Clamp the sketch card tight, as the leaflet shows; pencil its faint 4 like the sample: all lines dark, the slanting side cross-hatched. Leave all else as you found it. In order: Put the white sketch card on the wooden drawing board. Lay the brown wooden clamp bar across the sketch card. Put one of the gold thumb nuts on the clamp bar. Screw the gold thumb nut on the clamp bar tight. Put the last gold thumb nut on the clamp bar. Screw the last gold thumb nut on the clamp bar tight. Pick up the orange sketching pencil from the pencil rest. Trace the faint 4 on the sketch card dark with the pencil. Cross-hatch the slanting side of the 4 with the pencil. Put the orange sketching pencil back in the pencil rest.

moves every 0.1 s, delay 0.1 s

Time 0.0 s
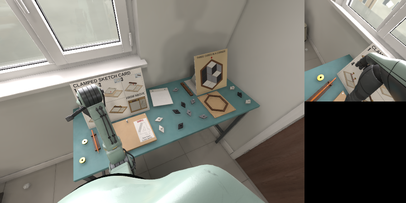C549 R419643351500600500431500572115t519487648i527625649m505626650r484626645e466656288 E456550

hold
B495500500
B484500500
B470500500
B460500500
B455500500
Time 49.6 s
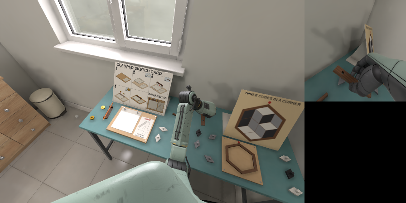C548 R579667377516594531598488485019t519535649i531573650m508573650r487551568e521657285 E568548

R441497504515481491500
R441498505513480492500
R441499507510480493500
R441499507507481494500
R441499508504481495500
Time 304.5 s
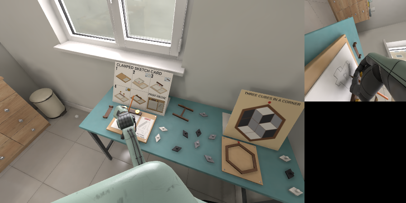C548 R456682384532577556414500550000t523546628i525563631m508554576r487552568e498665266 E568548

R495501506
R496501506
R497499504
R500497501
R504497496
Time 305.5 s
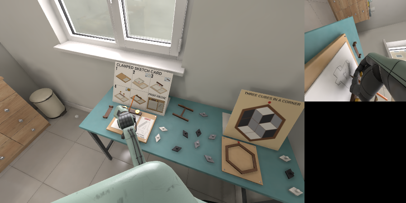C548 R457682384532577556414500550000t523546629i525563631m508554576r487552568e498665266 E568548

R496501506
R496501506
R497499504
R499497501
R504497496
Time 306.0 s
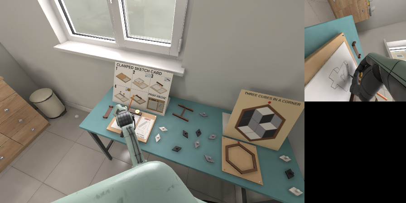C548 R455682386532577555414500550000t523546629i525563631m508554576r487552568e496664269 E568548

R508499492
R506502494
R502503498
R500503500
hold
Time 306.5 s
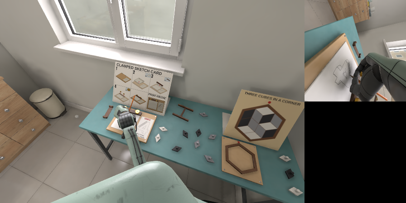C548 R457682384532577556414500550000t523546629i525563631m508554576r487552568e498665266 E568548

hold
R500499500
R500496500
R500495500t503516493i504481485
R500496500
hold
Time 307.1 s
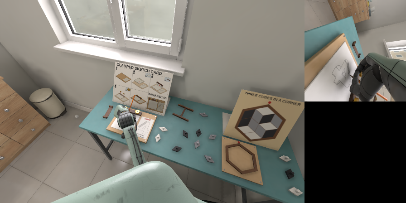C548 R457681384532577556414500550000t523546629i525563631m508554576r487552568e498665266 E568548

R500499500
hold
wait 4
R501502499
R501503499
R501502499
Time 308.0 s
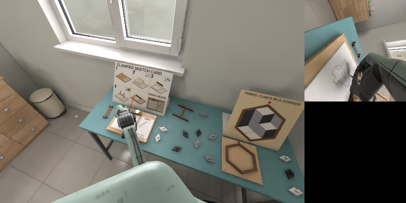C548 R457681384532577555414500550000t523546629i525563631m508554576r487552568e498665266 E568548

R501501500
hold
R500500500
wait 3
R500501500
R499502500
R499503500
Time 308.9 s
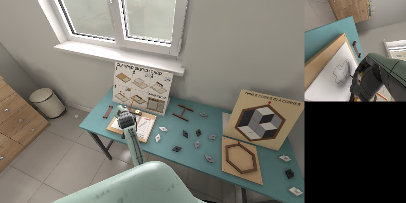C548 R458681384532577555414500550000t523546629i525563631m508554576r487552568e498665266 E568548

R500502500
hold
hold
hold
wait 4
R498501502
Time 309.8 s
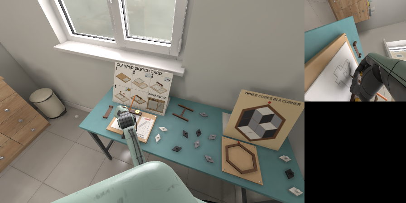C548 R457682384532577555414500550000t523546629i525563631m508554576r487552568e498665266 E568548

R497501505
R496501506
R496500506
R497498504
R499497501
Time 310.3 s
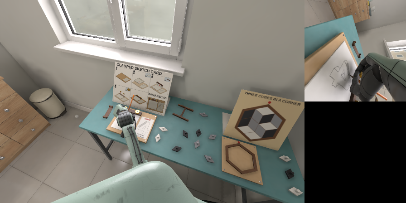C548 R456682386532577555414500550000t523546629i525563631m508554576r487552568e497664268 E568548

R504497496
R508499492i504481483
R506501494
R502503498
R499503503
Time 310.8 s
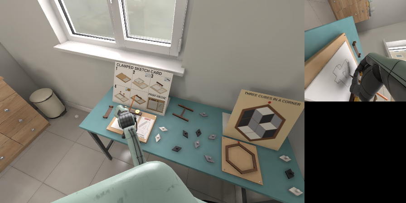C548 R458681384532577556414500550000t523546629i526563631m508554576r487552568e498665266 E568548

R497502505
R496501506
R496500506
R497498504
R499497501
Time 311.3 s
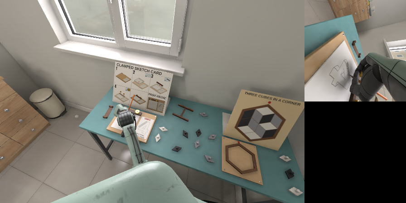C548 R456682387532577555414500550000t523546629i526563631m508554576r487552568e497664268 E568548

R504497495
R508498491
R506501494
R502504499
R498504503
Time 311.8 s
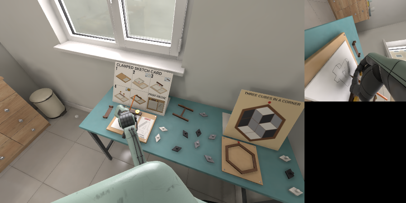C548 R458681384532577556414500550000t523546629i526563631m508554576r487552568e498665266 E568548

R497501505
R496500506
R496500506
R497498504
R500497500
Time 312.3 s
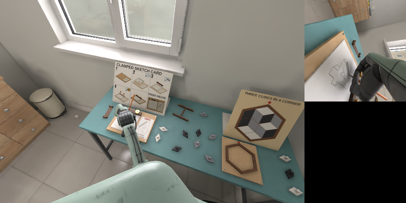C548 R456682387532577555414500550000t523546629i526563631m508554576r487552568e497664268 E568548

R505497495
R508499492
R505502494
R501504498
R498503503
